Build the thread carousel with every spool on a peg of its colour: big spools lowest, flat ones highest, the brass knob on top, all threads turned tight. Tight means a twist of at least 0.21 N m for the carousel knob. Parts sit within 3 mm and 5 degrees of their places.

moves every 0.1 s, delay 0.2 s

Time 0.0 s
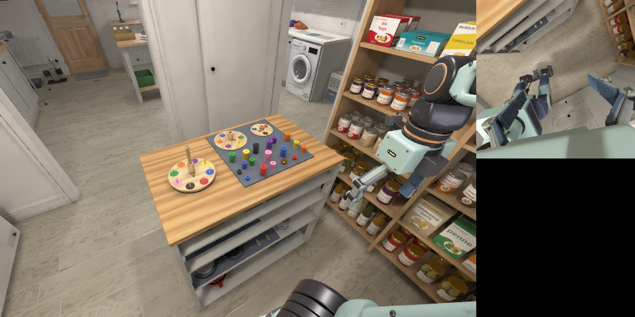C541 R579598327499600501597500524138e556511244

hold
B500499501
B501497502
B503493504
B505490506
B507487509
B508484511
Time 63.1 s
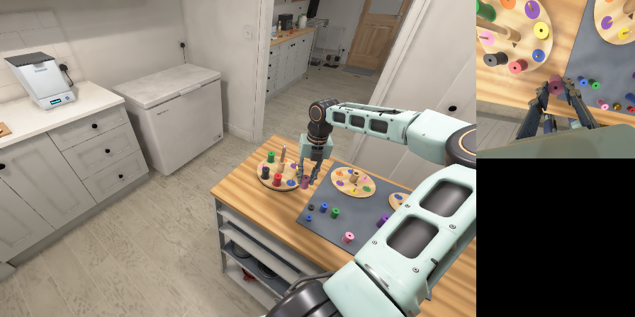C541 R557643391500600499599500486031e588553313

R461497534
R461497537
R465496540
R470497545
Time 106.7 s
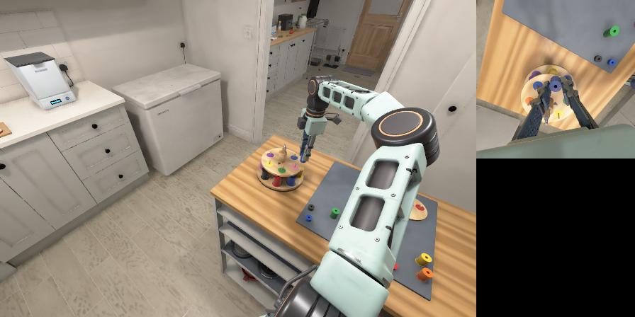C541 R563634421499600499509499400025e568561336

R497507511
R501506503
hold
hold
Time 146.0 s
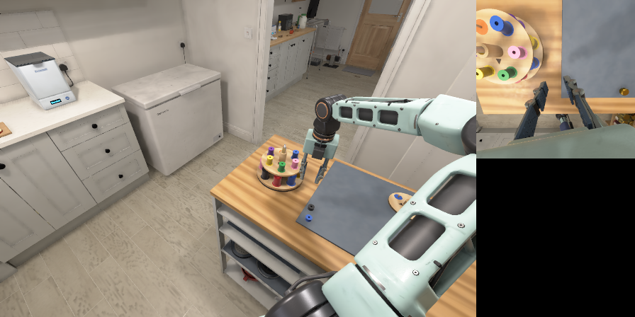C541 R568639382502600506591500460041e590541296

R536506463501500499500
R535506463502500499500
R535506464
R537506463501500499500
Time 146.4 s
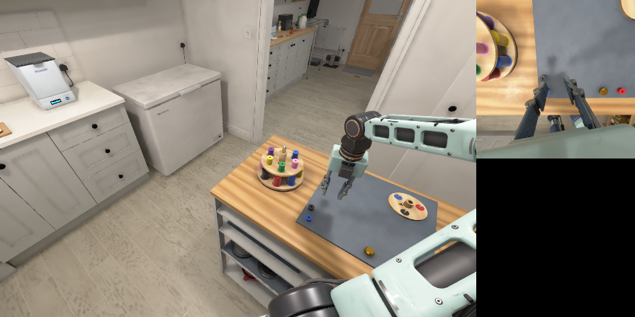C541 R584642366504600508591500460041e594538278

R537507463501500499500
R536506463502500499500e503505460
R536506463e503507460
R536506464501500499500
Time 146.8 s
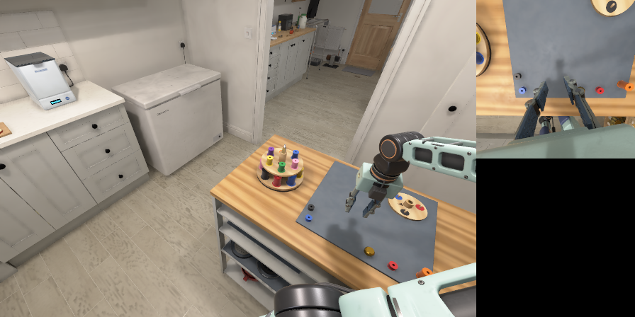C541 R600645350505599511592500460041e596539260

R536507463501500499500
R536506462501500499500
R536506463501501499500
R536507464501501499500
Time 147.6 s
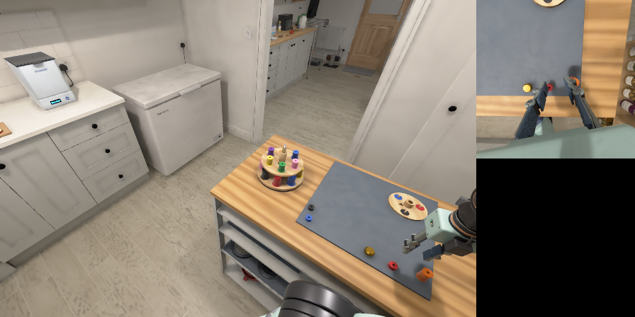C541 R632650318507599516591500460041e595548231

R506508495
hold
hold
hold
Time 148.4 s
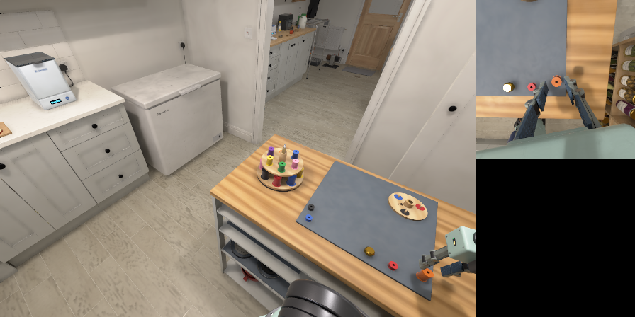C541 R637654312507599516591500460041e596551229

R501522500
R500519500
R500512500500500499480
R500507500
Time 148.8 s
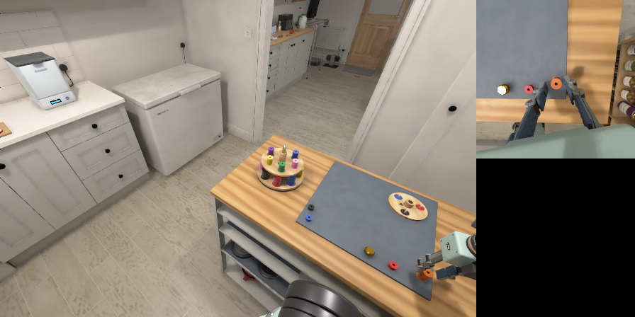C541 R638662312507599516591500459041e598555230

R500503500500500500500
R500501500
hold
hold
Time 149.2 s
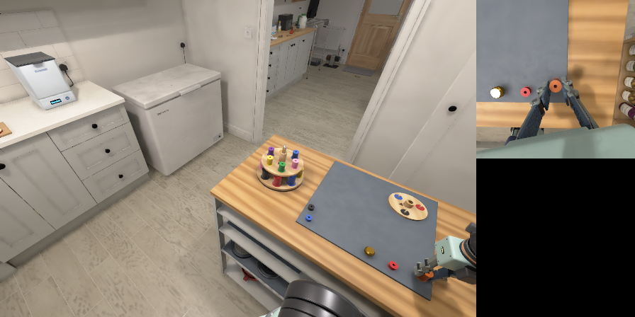C541 R638664312507599516591500460025e599555231

R500501500500500500495
hold
hold
R500493500
R499485501
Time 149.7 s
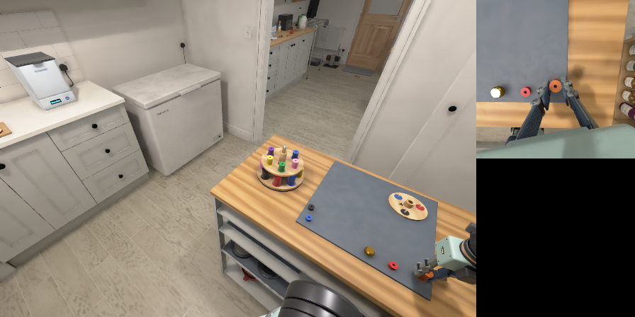C541 R638664312507598516591500460025e599555231

R494479510
R487479520
R480483530
R474486536
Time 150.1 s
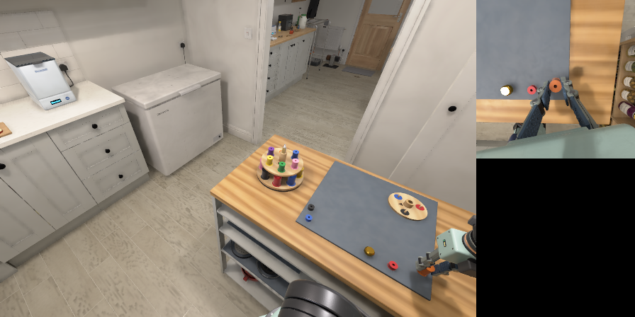C541 R635656317507598516591500459025e597551233

R471488541
R470490543e505493531
R470491543e505495532
R470490543e503494534
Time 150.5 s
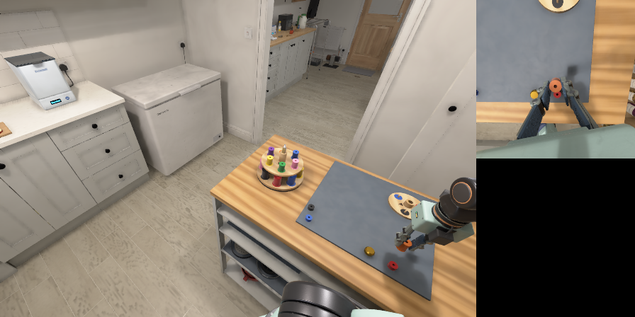C541 R622651334507599515591500459025e599546245

R470490544501500500500
R470491544
R470490544
R471490544
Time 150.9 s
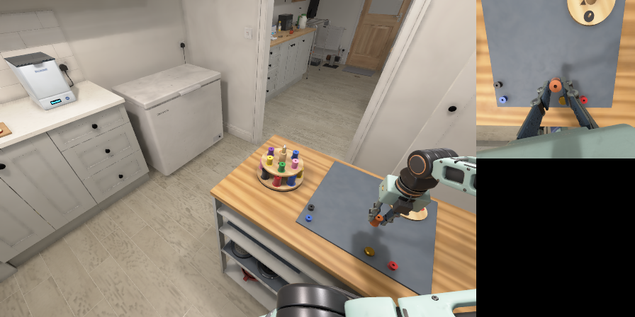C541 R609647353507599515591500459025e599543262

R470490544
R470490543
R470490543
R470491544
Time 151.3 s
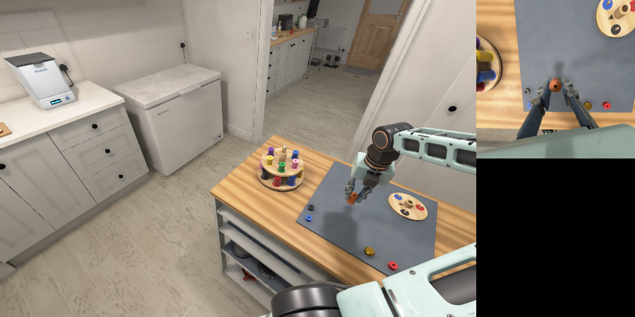C541 R594642375507599515591500459025e597542280

R470491544
R470490544
R470489544
R470490543
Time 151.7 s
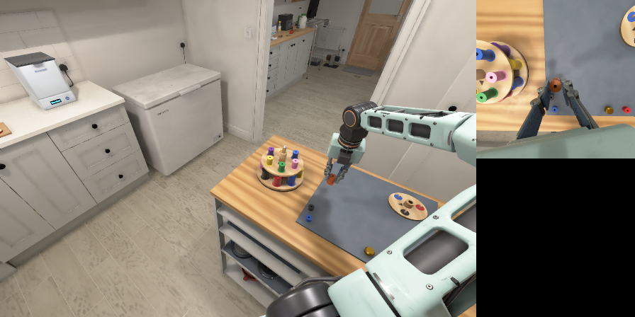C541 R582638392507599515591500460025e592544298

R470491543
R470490543
R470490544
R470490545
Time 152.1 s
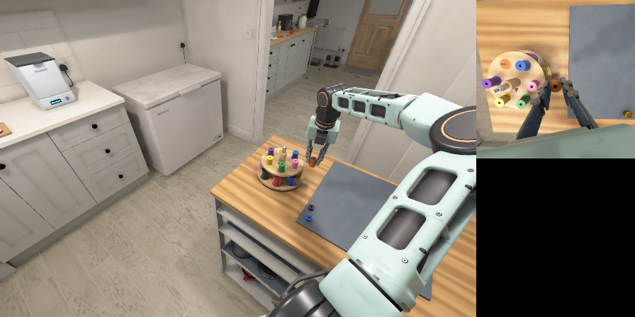C541 R568634411506599515591500460025e583549316

R470492544
R470493542502500499500
R473499538
R479507531
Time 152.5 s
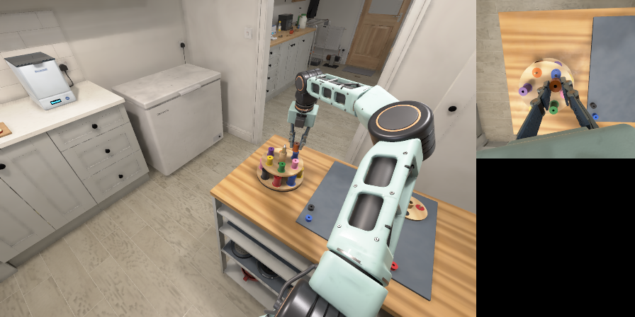C541 R555630430506599515591500460025e568556334

R489513519
R496515507
R500509501
hold
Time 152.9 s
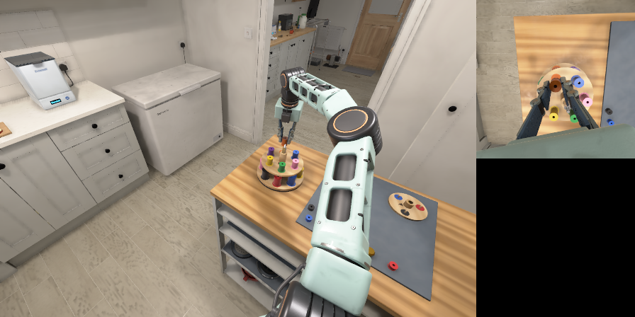C541 R549635439507598516591500459025e559563341

hold
R501504500
R501509500
R501515500
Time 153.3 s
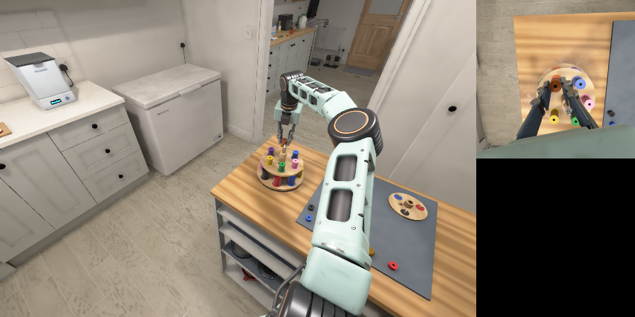C541 R549636439507598516591500459025e560564342

R500518500
R500516500
R500512500
R500507500
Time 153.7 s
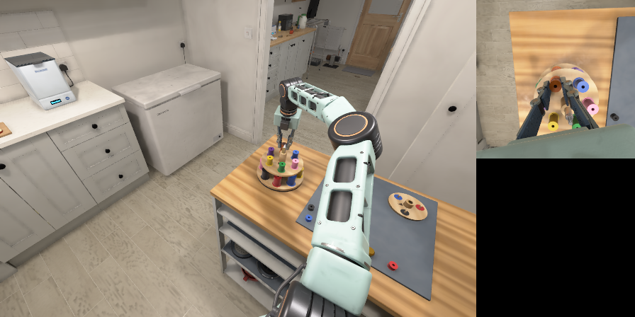C541 R549643439507598516591500460025e561567342

hold
hold
R500500500499500500516
hold
R500501500500500500500
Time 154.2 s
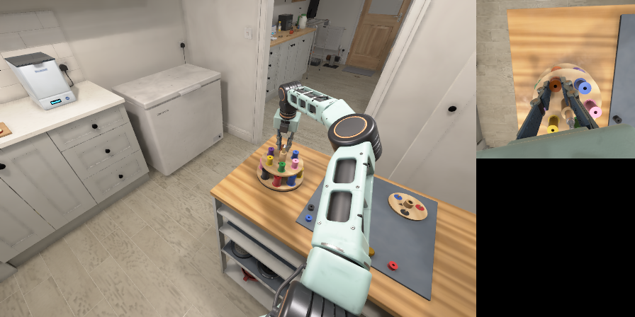C541 R549645439507598516591500459025e560567342

R500500500
hold
hold
R500495500
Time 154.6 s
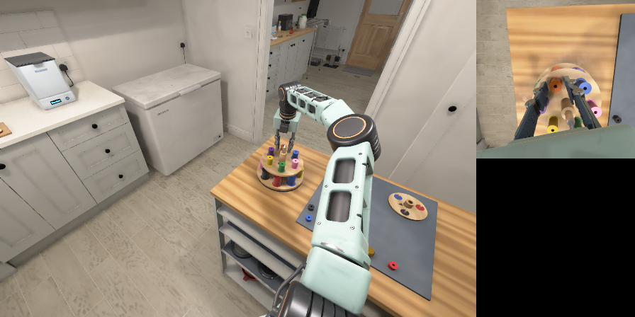C541 R549645439507599516591500459041e560568342

R500488500
R502479499
R506471496
R517473491
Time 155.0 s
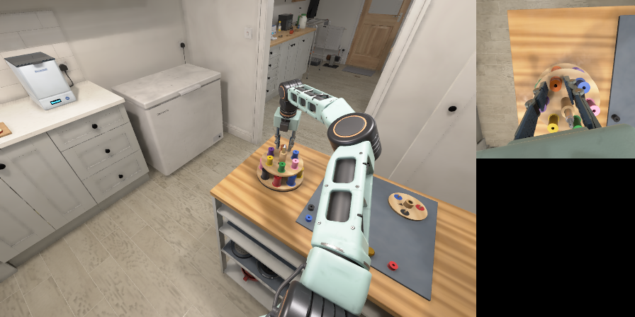C541 R549641439507598516591500459041e560565342

R530485484500501500500
R540497479500503500500
R545504476500503500500
R546508476500503500500
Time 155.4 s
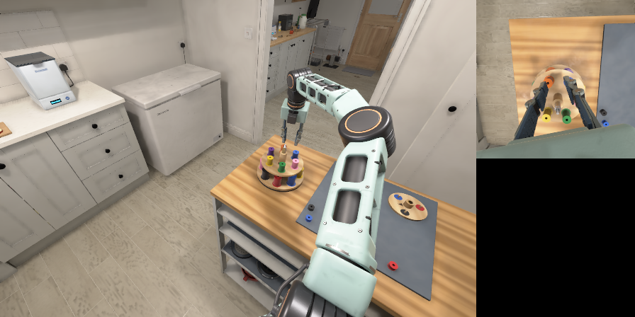C541 R559632434508598516591500458041e569559335

R546510476499504501500
R547511475499504500500
R547511475499504500500
R547510475500505500503
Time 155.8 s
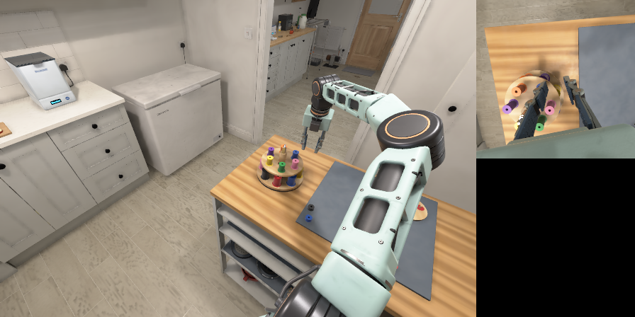C541 R579636424508598516588500453041e581558324

R547510475500505500500
R546510476500505500500
R547510475499505500500
R547511474499505500500
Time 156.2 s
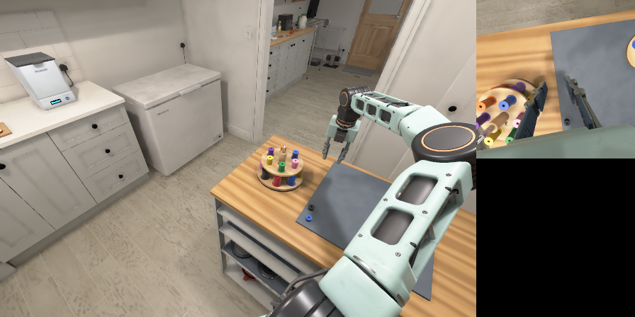C541 R600640413509598515585500447044e590559314

R547510475500505500500
R546509476500505500500
R547510475500505499500
R547511475500505499500
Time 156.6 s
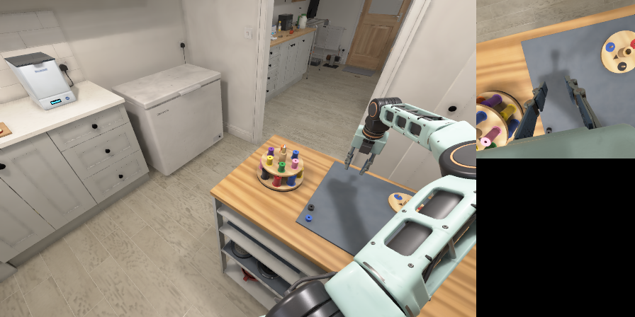C541 R621645402510599514581500441044e597562306

R547510475500505500500
R546510476500504500500
R546509476500504499500
R547510476500504499500
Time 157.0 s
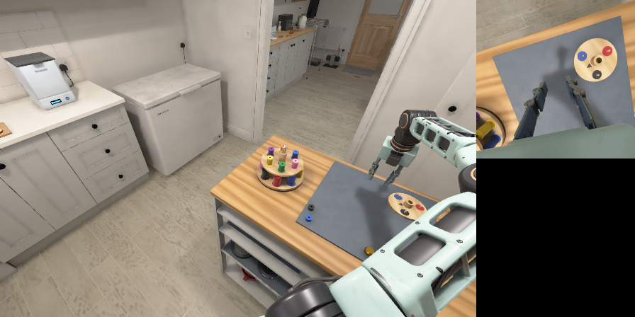C541 R641649391511599513576501435044e602567300

R544509477500503500500
R537508481499502500500
R527506486
R515503493500501499500
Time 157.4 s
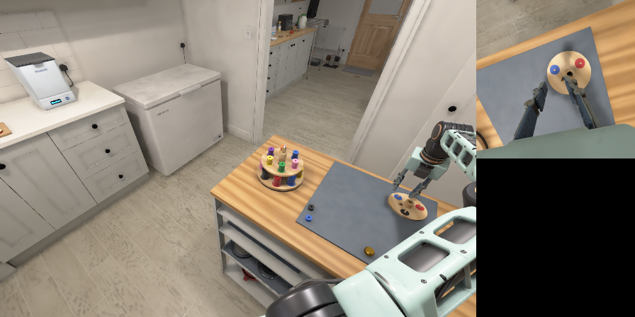C541 R661654380511599513573501431044e605575299

hold
hold
hold
R500500500
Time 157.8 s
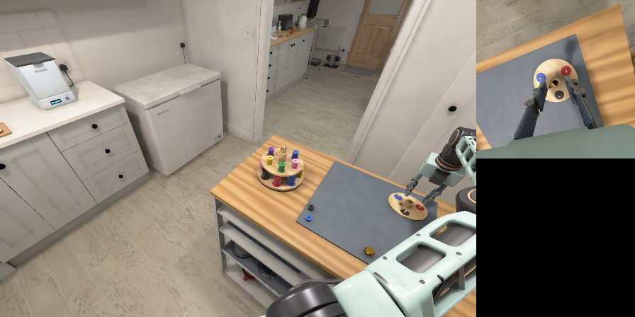C541 R667655377512599513572500431044e605576300

R500503500
R498507500
R497514501
R498520501
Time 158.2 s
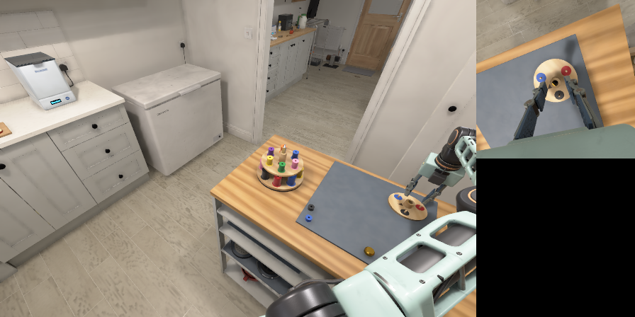C541 R667656377512599512572500431044e605577299

R498521500
R499516500
R500510499500500500480
R500506500
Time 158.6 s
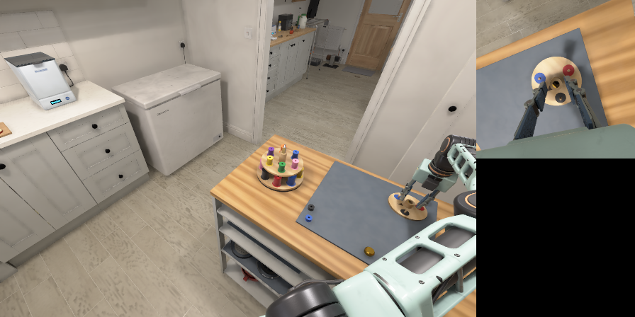C541 R666664378512599512572500431044e606580299

hold
R500500500
hold
hold
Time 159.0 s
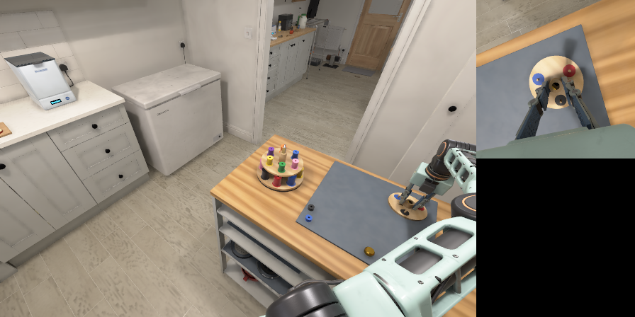C541 R666666378512599512572500431029e606581299

R500500500500500500494
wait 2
R500491500
R499483501
R491476503
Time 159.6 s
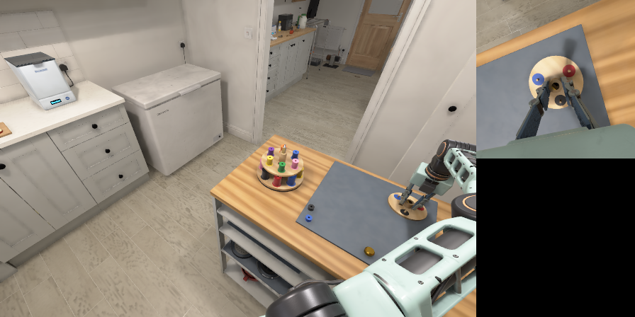C541 R666665378512599512572500431029e606581299

R481475507500498500500
R471477511500496500500
R462480515500494500500
R456482518500491500500
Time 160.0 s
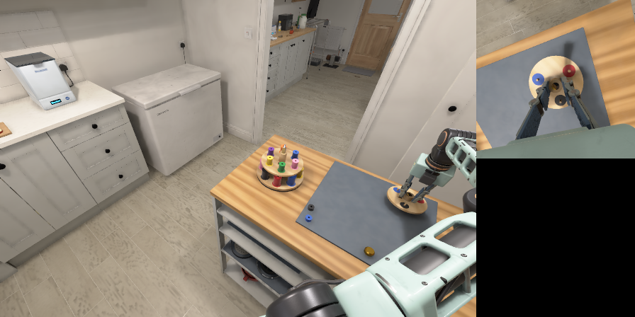C541 R658654381512598513574500433029e605572297

R453482518500489501500
R452482518500488501500
R451482519500487501500
R451483519500486501500
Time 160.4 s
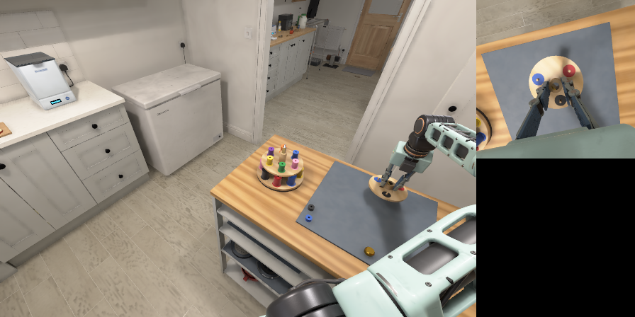C541 R638646389510598515584500445029e602563296

R451483520500485501500
R451483519499484500500
R451482520500484500500
R450483520500484501500
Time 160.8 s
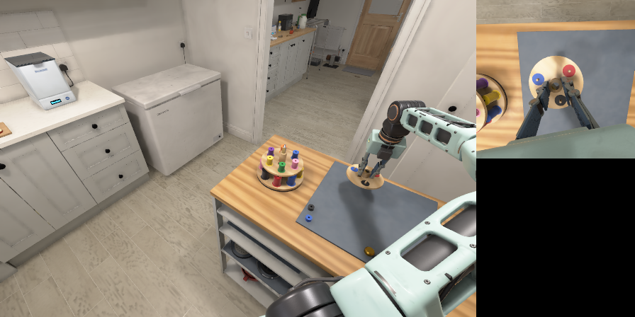C541 R616639397507598516594499465029e598557300

R452483518500484501500
R452483518500484501500
R451482520500484500500
R452483519500485500500
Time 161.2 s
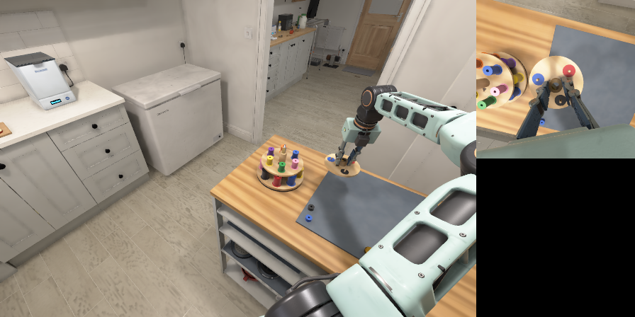C541 R594631405502598517599500490029e593554306

R452483519500486500500
R452482519500487500500
R451482519500487501500
R452483519500488501500
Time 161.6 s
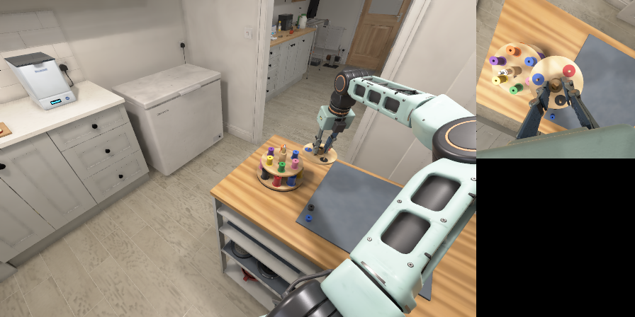C541 R573623414498599517599499512029e586552315

R453485519500490500500
R456490517501492500500
R462496514501494500500
R478505509
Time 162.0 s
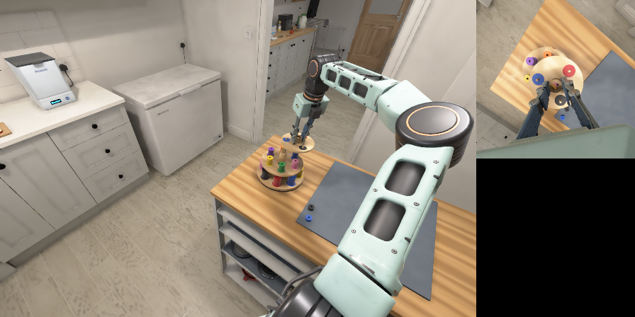C541 R552617422496599516596500527029e576551325

R492511504500499500500
R499508501
hold
hold
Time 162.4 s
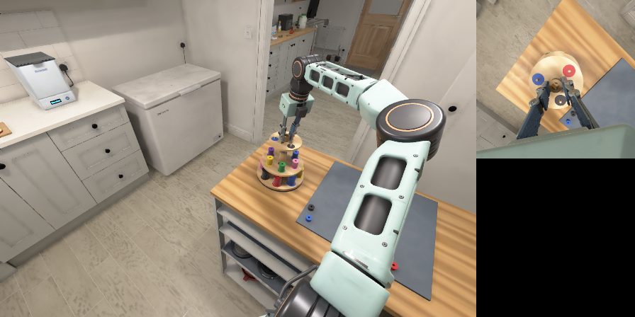C541 R546620424495599516595500530029e573553328

hold
R501505500
R501511500
R501515500
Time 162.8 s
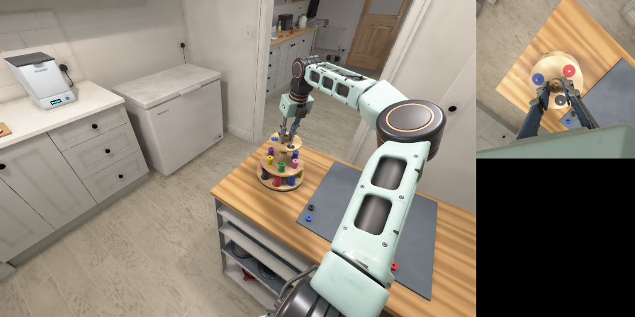C541 R546621424495599516595500530029e573553328

R500517500
R499517499
R499517500
R500516500
